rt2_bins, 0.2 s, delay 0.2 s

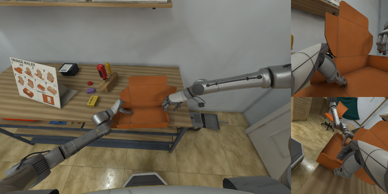R 521 -183 902, 2 9 -100, 6 99 10, 36, tips 15 26 134, 25 76 135, 6 81 139, -12 76 131. L 603 66 848, 22 -82 -53, -79 18 -59, 93, tips 11 -5 135, 25 -115 134, 7 -113 135, -11 -113 131. Base. Head -3 50. Camera 131 -5 1504, 64 -3 -77, -5 -100 0

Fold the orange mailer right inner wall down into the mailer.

0 128 145 129 127 129 116 170 128 128 128 128 128 128 128 127 127 128 128 128 128 129 128 128 128 128 6 128 128 128 128 128 128 128 128 128 128 128 128 128 128 128 128 128
